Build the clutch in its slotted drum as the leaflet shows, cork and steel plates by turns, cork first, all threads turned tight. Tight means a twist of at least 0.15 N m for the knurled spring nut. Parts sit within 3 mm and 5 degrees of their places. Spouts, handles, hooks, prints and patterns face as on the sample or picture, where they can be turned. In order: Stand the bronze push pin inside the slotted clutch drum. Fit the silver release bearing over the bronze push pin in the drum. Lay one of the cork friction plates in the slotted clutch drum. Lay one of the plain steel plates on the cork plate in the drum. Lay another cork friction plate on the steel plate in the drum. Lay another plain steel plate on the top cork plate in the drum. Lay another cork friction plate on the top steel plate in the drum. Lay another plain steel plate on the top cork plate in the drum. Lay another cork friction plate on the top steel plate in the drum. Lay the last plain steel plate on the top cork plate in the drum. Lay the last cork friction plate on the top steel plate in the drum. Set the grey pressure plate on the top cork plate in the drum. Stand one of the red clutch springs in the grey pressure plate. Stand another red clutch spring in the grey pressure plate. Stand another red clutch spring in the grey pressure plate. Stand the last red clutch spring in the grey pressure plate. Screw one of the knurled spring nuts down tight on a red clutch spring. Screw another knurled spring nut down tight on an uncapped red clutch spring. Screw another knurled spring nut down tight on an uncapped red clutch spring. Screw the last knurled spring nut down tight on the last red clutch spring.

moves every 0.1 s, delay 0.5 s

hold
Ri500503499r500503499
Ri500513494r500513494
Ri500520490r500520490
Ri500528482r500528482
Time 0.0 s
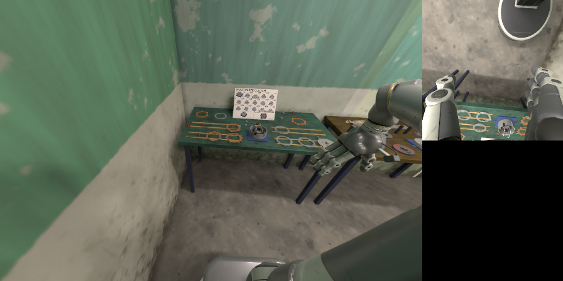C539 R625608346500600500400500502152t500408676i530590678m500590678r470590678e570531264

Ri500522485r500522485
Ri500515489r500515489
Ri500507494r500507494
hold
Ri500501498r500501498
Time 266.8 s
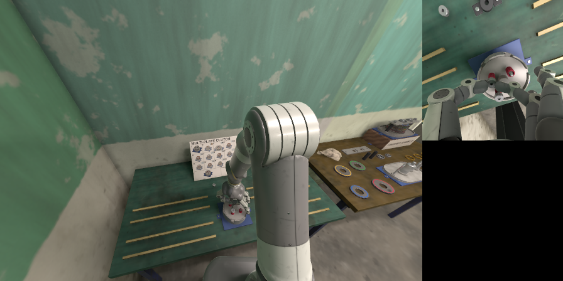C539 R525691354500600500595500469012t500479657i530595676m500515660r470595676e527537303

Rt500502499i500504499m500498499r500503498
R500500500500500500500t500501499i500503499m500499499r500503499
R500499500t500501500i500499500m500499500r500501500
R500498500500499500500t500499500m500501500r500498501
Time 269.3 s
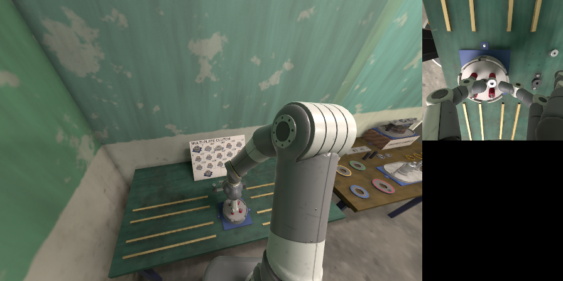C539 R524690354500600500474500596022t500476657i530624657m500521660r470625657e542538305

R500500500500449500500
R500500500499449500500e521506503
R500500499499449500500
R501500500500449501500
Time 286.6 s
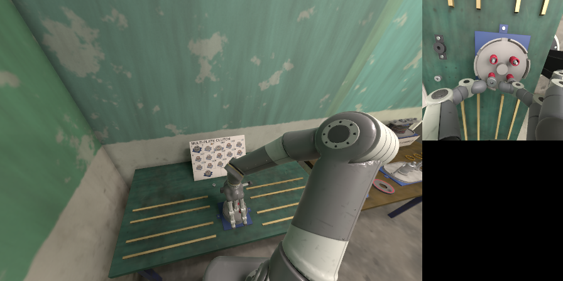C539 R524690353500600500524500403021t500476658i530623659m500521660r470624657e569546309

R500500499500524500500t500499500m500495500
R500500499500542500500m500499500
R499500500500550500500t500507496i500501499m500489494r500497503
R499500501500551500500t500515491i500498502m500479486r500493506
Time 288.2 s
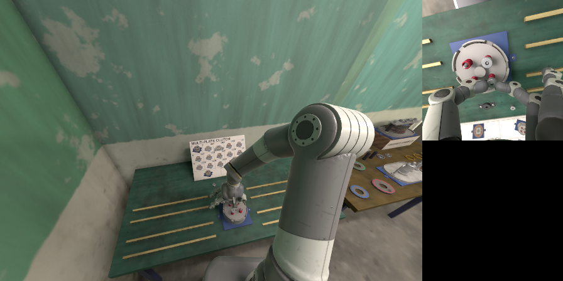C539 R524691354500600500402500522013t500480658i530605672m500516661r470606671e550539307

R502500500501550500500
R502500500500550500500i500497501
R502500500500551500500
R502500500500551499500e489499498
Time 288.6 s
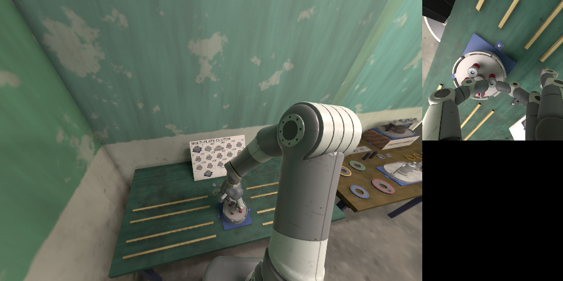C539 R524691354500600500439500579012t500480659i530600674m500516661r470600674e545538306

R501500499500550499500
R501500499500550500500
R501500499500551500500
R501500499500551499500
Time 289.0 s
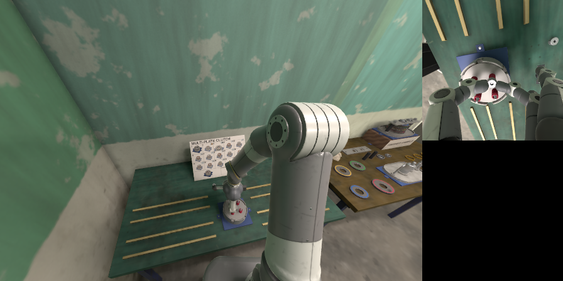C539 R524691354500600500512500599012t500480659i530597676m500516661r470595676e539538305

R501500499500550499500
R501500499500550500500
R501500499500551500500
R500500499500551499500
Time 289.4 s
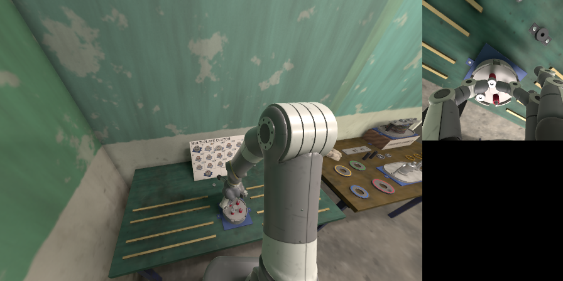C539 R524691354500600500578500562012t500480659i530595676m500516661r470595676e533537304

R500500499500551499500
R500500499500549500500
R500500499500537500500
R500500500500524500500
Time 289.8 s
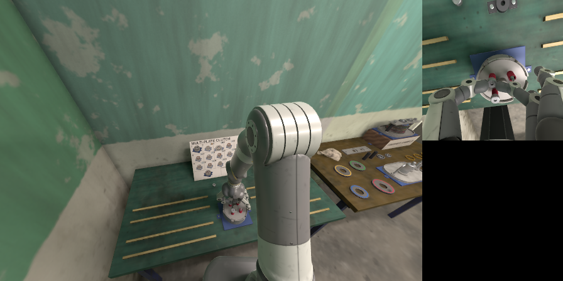C539 R524691354500600500599500490012t500480659i530595676m500516661r470595676e527537303

R500500500499512500500
hold
hold
R500500499500510500500
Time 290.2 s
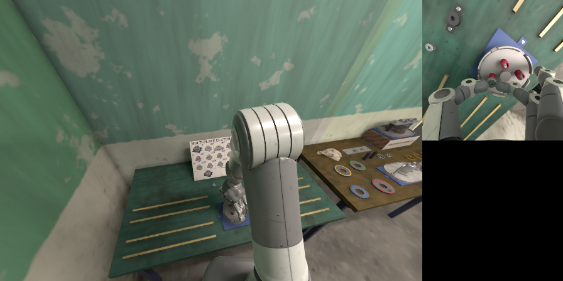C539 R524691354500600500564500423012t500480659i530595676m500516661r470595676e520538302

R500500499500520500500
R500500500500522500500
R500500500500519499500
R500500500500512499500
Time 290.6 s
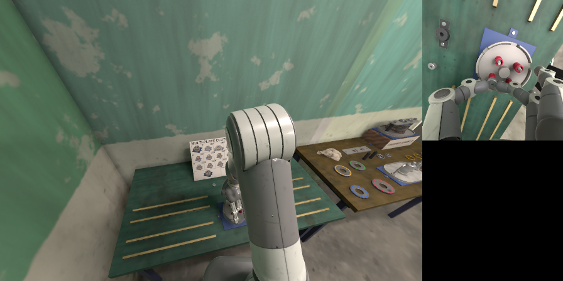C539 R524691353500600500546500411013t500480659i530595676m500516661r470595676e518538302

hold
hold
Rt500516491m500475484
Rt500506497m500491495
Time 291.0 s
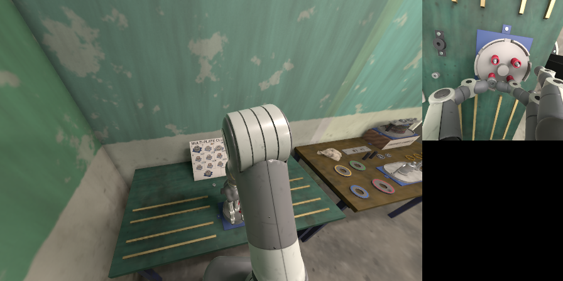C539 R524691353499600500526500404012t500480659i530595676m500516661r470595676e516538301

Rt500499500m500501500
Rt500498500m500502500
Rt500496500m500504500
Rt500494500i500504498m500506500r500504498
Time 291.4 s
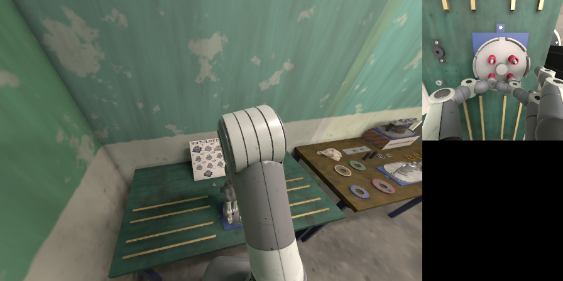C539 R524691353500600500516500401012t500480659i530595676m500515661r470595676e514539301

Rt500496500i500516491m500506500r500516491
Rt500498499i500520489m500504499r500522487
Rt500500499i500520488m500501499r500519488
Ri500515489r500515489
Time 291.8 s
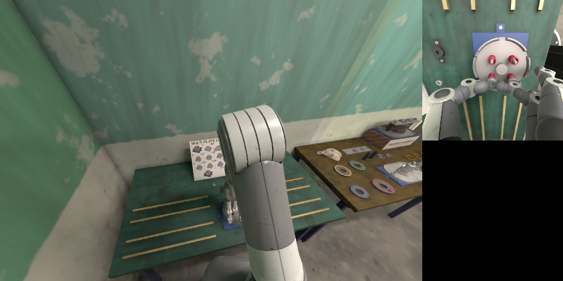C539 R524691353500600500516500401014t500479659i530595676m500516661r470595676e514539301

R501499500t500501500i500507494r500509493
R502491502500498500500i500505496r500506495
R504483504500494500500i500505496r500503497
R511486512500485501500
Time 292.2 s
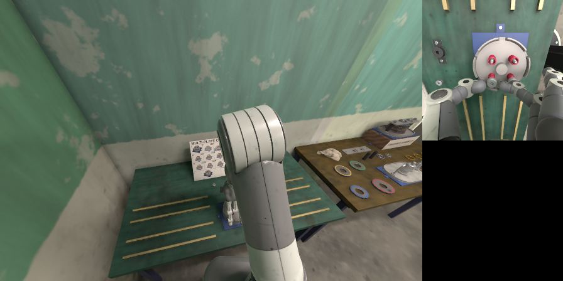C539 R524691353500600500516500401024t500475658i530615665m500522660r470615665e514539301

R518494521500476501500r500502498e518501511
R523501526500471500500i500502498r500504496
R523504527500469500500
R523505526500468500500i500503497
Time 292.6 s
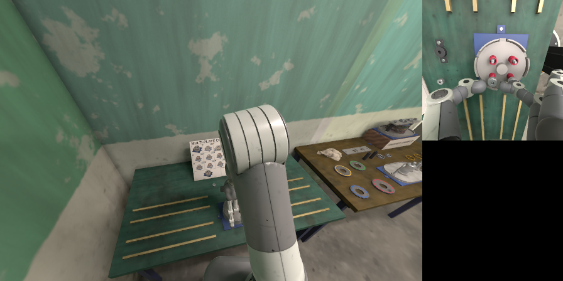C539 R525688354500600500519500402023t500476658i530621661m500522660r470624658e515538300

R523506526500468500500
R523506526500469500500
R523506527501469500500
R523506527501468500500
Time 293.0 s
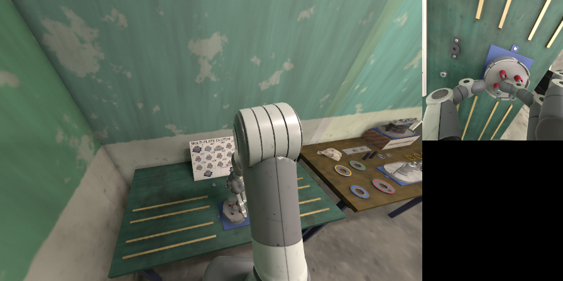C539 R532686363500600500553500415023t500476658i530622659m500522660r470622660e521538303

R523506526500468500500
R522505527500469500500
R520505528501469500500
R520506528501468501500
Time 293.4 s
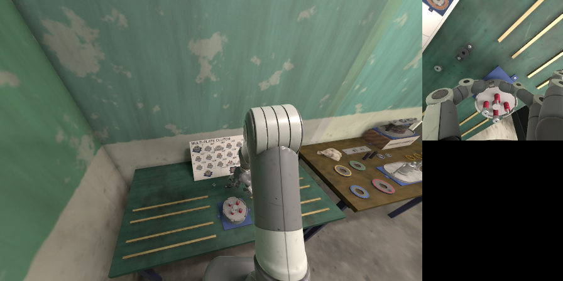C539 R544689376500600500590500456023t500476658i530622659m500522660r470622660e531544315

R519506528500468501500
R519506529500469500500
R518506530501469500500
R516506530501469500500
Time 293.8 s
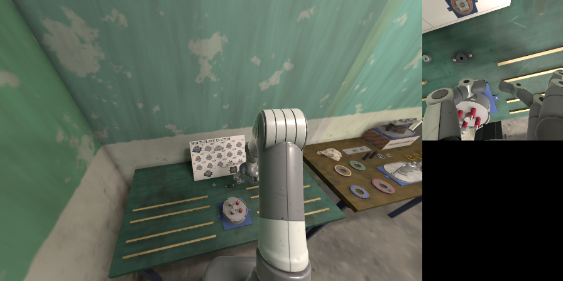C539 R552691387500600499600500497023t500476658i530622659m500522660r470622660e537549321

R516505531501469500500
R516506531501469500500
R515506531500468500500
R514506531500468500500
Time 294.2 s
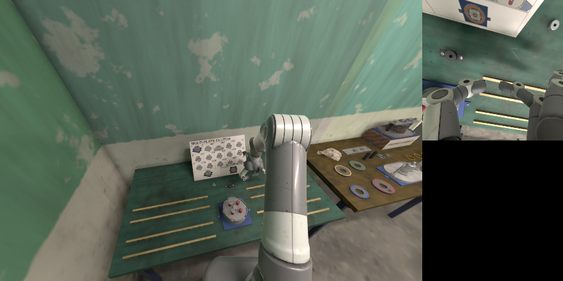C539 R561694400500600499590500544023t500476658i530622659m500522660r470622660e547556329

R514506532501469500500
R515506532501469500500
R515505532501469500500
R514505530501470500500
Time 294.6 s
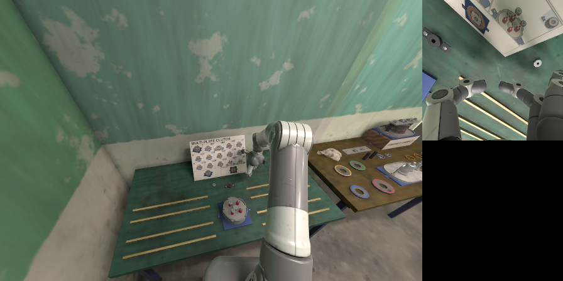C539 R568697414500600499559501581023t500476658i530622659m500522660r470622660e555566335

R513505528501472500500
R511505523501477500500
R508504518501482500500
R505502512501488499500
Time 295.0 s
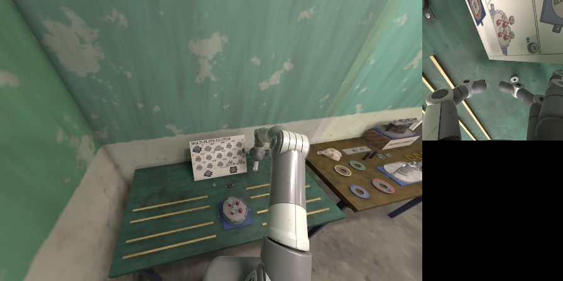C539 R575699430500600499508501600023t500476658i530622659m500522660r470622660e563584344

R503501507500493499500
R501500504500497500500
hold
hold
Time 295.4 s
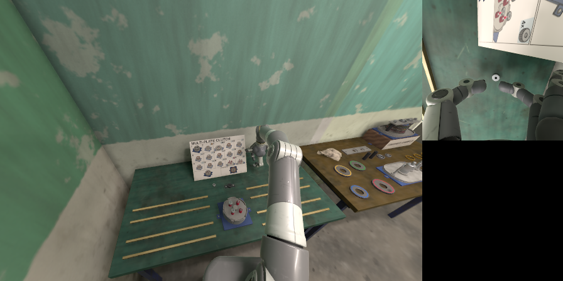C539 R579701439499600500475500597023t500476658i530622659m500522660r470622660e565595348

hold
hold
hold
hold
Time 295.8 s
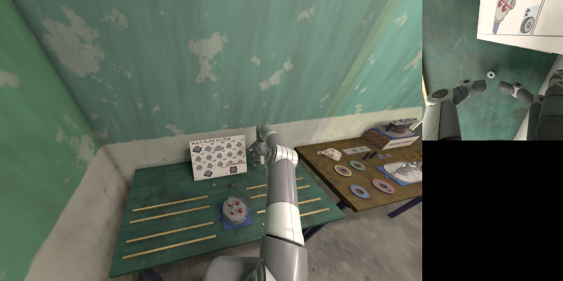C539 R580702442500600500466500594023t500476658i530622659m500522660r470622660e564602349

R500507499t500495500m500505500
R500514499
R500520499m500504500
R500522499
R500519499
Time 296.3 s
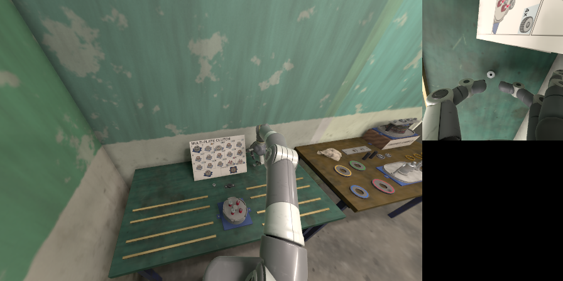C539 R580702442500600500466500594023t500476658i530622659m500522660r470622660e564602350

R500513500
R500509499
R500506499
hold
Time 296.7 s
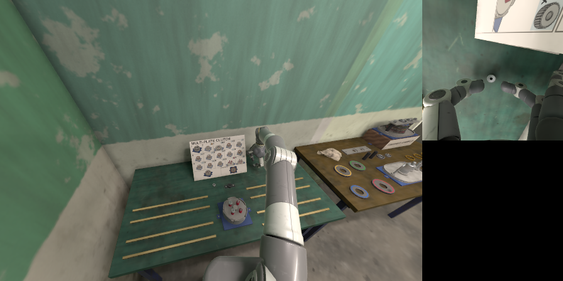C539 R580708441500600500466500594031t500472658i530622659m500526660r470622660e564605350

hold
Rt500506500i500502498m500496500r500503497
Rt500507500m500495500
hold
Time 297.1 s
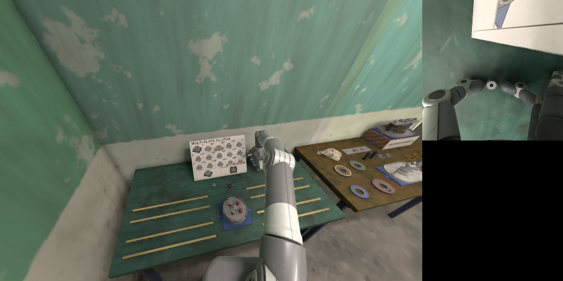C539 R580714441500600500466500594032t500471658i530622659m500526660r470622660e565609351

Rm500495500
Rt500502500m500495500
Rt500502500
Rt500503500m500495500
Rt500502499m500495498r500503497
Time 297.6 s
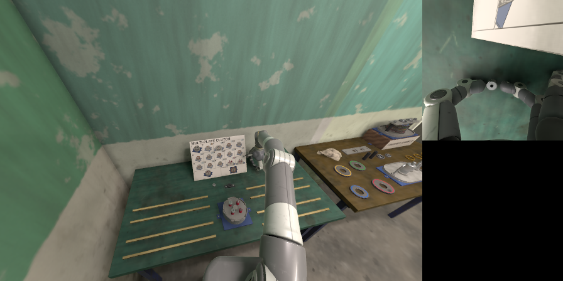C539 R580714441500600500466500594026t500475658i530622660m500524660r470621660e565609351

Rt500509495i500499500m500484491r500499500
Rt500515490i500496503m500474483r500496503
Rt500517489i500493506m500473481r500493505
R500501499t500518490i500493506m500472482r500493506
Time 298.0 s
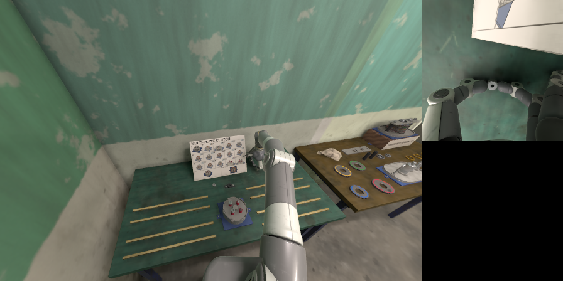C539 R580714441500600500466500594018t500478658i530621660m500519660r470621660e565609351

R500501499i500493505r500493505
R500498498i500493505r500494504
R501491498r500494504
R501480497498499499500m500471481r500493505
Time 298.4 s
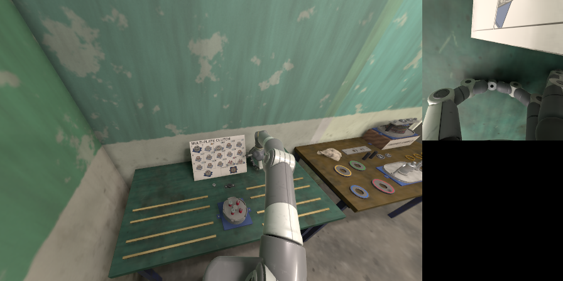C539 R580714442500600500466499594013t500479657i530619662m500516659r470619662e565609351

R502470494499497499500r500493504
R507470481499492500500i500501499r500495503e513462486
R514477468499486500500r500499500
R518485459500482500500r500498501
